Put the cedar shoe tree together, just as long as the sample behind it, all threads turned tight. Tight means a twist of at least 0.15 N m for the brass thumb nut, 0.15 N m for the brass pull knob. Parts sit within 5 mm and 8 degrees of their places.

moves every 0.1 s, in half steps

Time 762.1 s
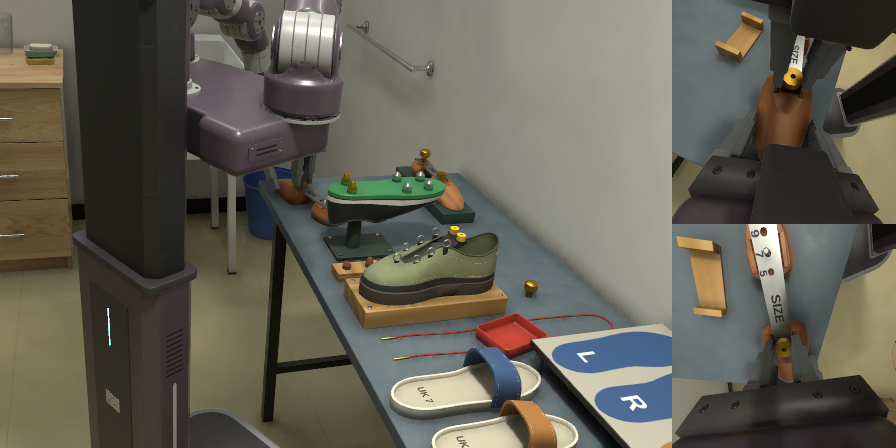C526 R498676662500600500413500451022e497562619 L492682674540570441417500444073e455582677

R502500499501616502500
R499500498501614502500
R499500498500616500500
R499500498501616502500
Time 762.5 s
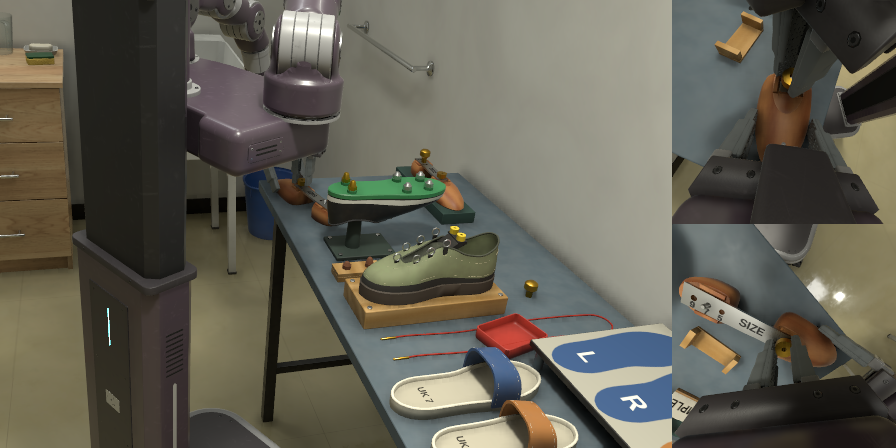C526 R498676662501600499407501537022e497563619 L492682673540570441417500444073e455582677

R501498497501616502500
R501498497501616502500
R501498497501616502500
R501498497500616500500
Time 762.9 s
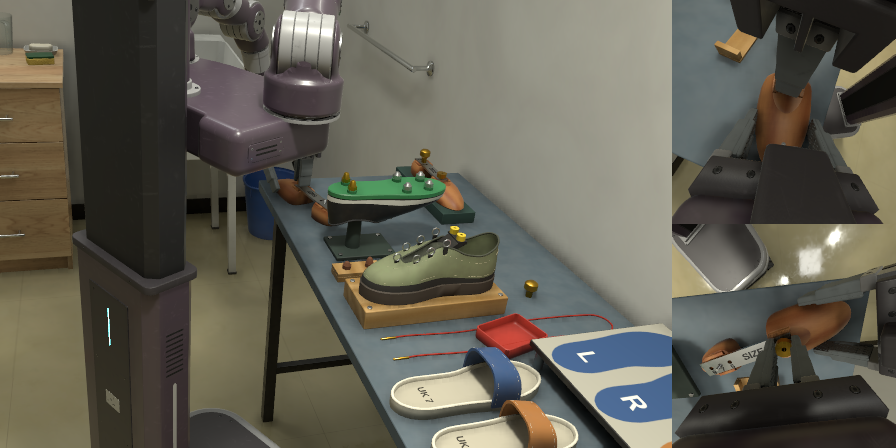C526 R498676662500600500471500596022e497562619 L492682673540570441417500444073e455582677

R501498497500614500500
R499498498500616500500
R499498498500616500500
R499498498503616501500
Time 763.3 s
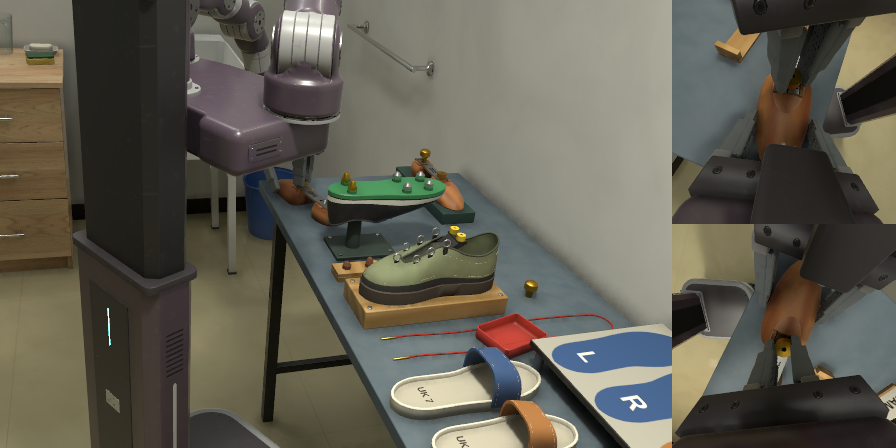C526 R499676662500600499556501583022e497563620 L492682673540570441417500444073e455582677

R501498497503616501500
R501498497501608502500
R499498498500566500500
R499498498500522500500
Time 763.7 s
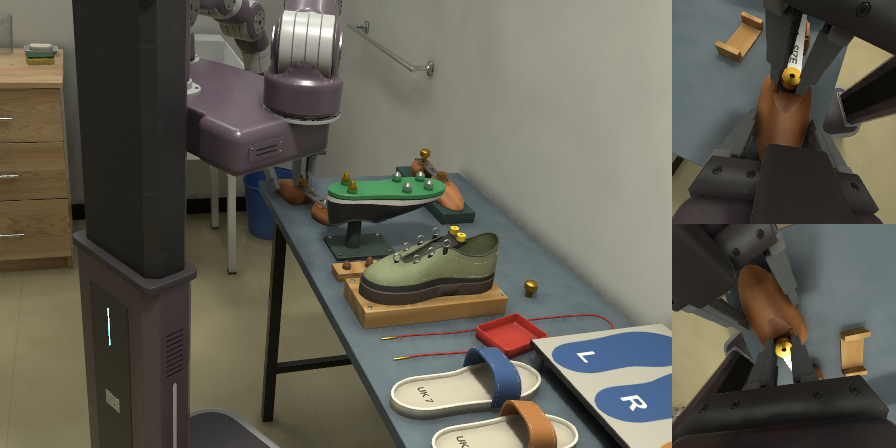C526 R499676662500600500596500527022e497562620 L492682673540570441417500444073e455582677

hold
hold
R501498497502450499513
R501498497502402499500
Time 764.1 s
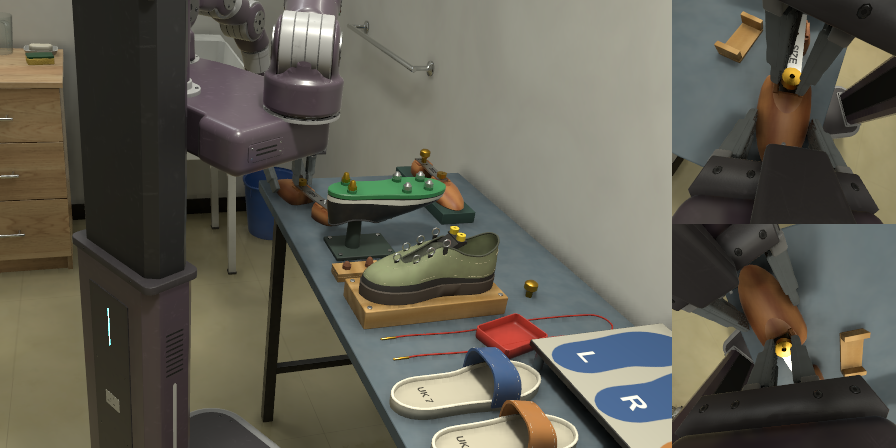C526 R499676662500600500593500537028e497562619 L492682673540570441417500444073e455582677

R500498496500386500500
R498498496500386500500
R499498498502382499500
R501498497502382499500
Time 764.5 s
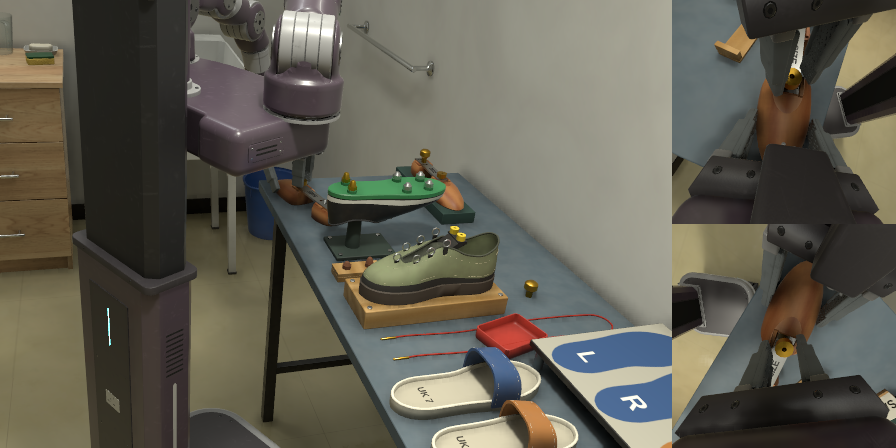C526 R498676662500600500530500596035e497562619 L492682673540570441417500444073e455582677

R501498497501384497500
R501498497499386498500
R499498498500384500500
R499498498500384500500
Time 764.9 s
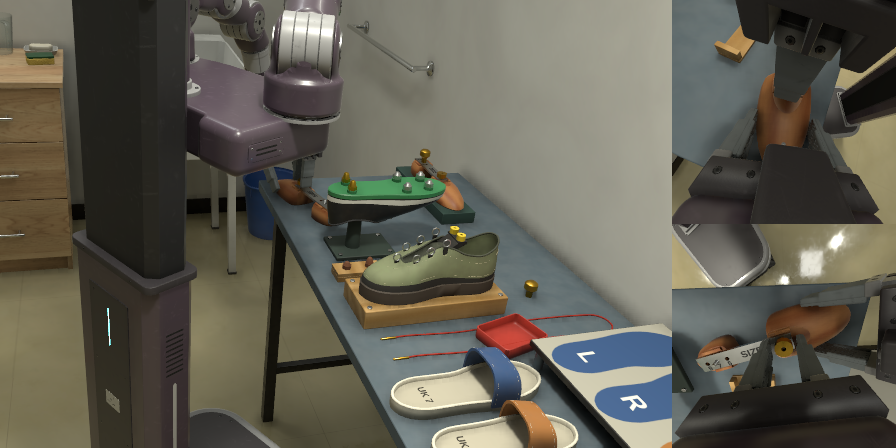C526 R498676662500600500445500583035e497563620 L492682673540570441417500444073e455582677

R500498496502384499500
R500498496502384499500
R501498497501384497500
R499498498499384498500
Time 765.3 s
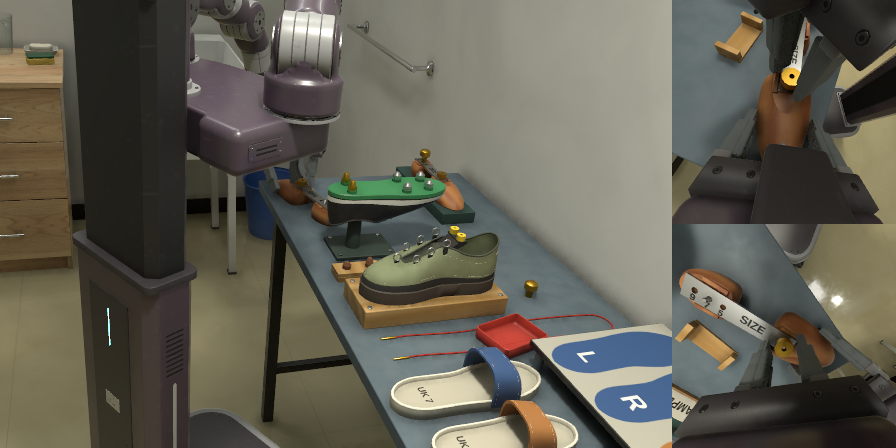C526 R499676662500600500402500519035e497562619 L492682673540570441417500444073e455582677

R499498498499386498500
R501498497502384499500
R501498497502384499500
R500498496500386500500
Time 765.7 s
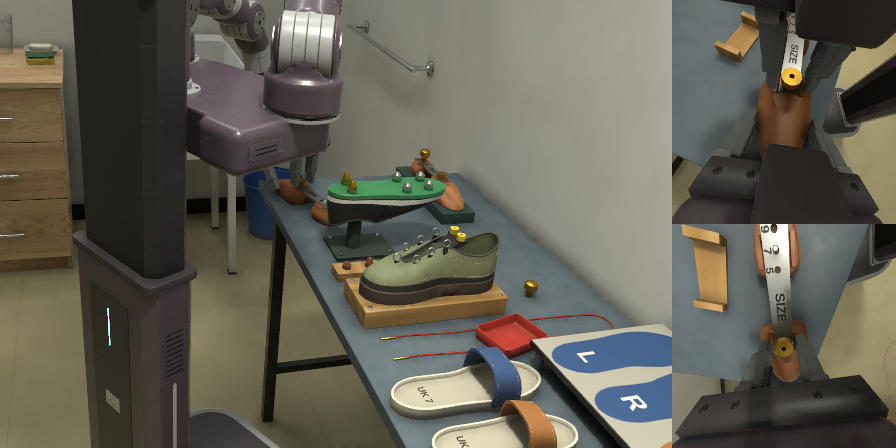C526 R499676662500600500431500428035e497562619 L492682673540570441417500444073e455582677

R498498496499386498500
R499498498501386497500
R501498497502384499500
R501498497502384499500
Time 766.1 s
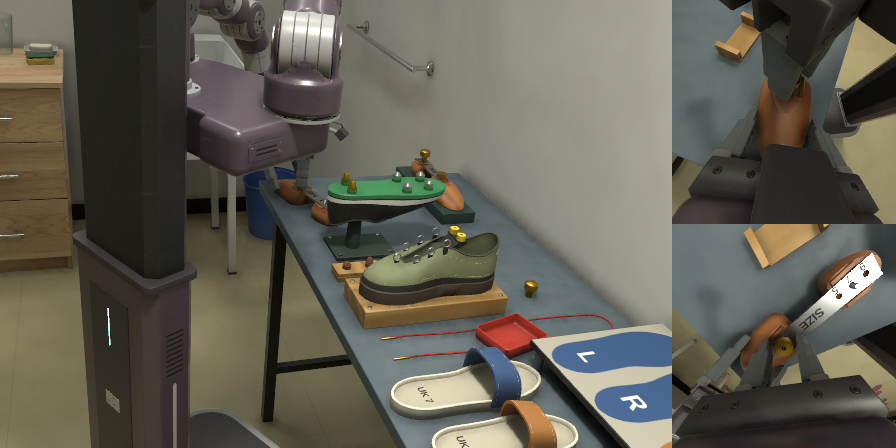C526 R498676662500600500512500401035e497562619 L492682673540570441417500444073e455582677

R501498497502382499500
R501498497500386500500
R501498497499386498500
R499498498502392499500
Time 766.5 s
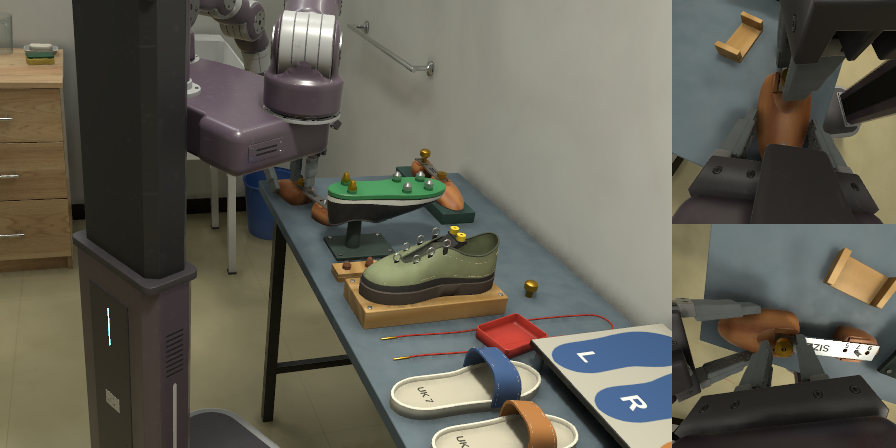C526 R499676662500600500585500447035e497563620 L492682673540570441417500444073e455582677

R499498498502432499500
hold
R500498496500498500500
hold
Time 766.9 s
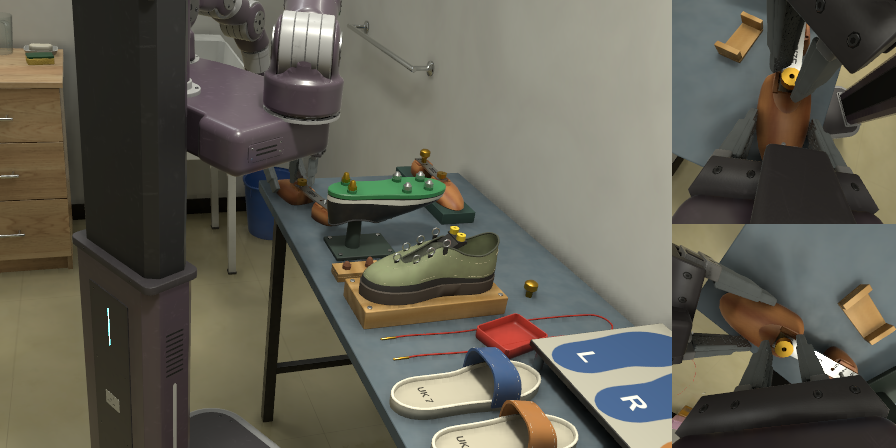C526 R499676662500600500597500475035e497562619 L492682673540570441417500444073e455582677

R499498498500508500465
R499498498500550500500 L502498499502502499500
R501498497501594502500 L502498499502504499500
R501498497501612502500 L502498499501504502500
